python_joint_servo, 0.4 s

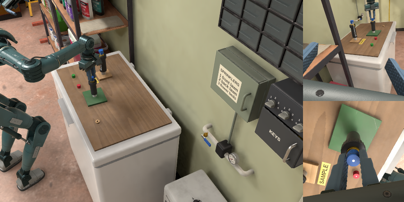R joints 56 97 -56 101 -86 90 86, 337 -534 152, 0 0 -100, -99 -15 0, 20. L joints 25 38 7 98 -57 89 -78, 438 229 277, 7 -99 -7, -91 -4 -41, 110. Torso joints 340. Base. Camera -461 -1615 1142, 57 48 -66, 65 -76 1
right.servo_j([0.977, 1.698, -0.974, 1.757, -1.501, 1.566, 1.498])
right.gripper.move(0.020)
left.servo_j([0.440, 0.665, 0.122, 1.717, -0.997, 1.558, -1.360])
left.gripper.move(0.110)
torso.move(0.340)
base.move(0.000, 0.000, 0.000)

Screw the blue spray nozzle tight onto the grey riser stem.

right.servo_j([1.014, 1.696, -1.013, 1.756, -1.502, 1.563, 2.428])
right.gripper.move(0.000)
left.servo_j([0.441, 0.664, 0.121, 1.717, -0.997, 1.557, -1.359])
